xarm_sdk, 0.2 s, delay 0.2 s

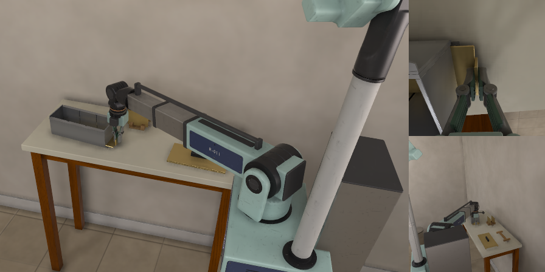R 646 -430 26, 2 0 -100, -99 12 -2, 3. Base. Camera 193 886 1050, 6 -81 -58, -98 -15 11
arm.set_servo_cartesian([645.7, -429.5, 26.4, -179.1, -0.1, -96.8])
arm.set_gripper_position(29)
base.move(0.0, 0.0, 0.0)

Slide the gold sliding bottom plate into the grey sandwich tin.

arm.set_gripper_position(162)
base.move(0.1, 0.0, 0.0)
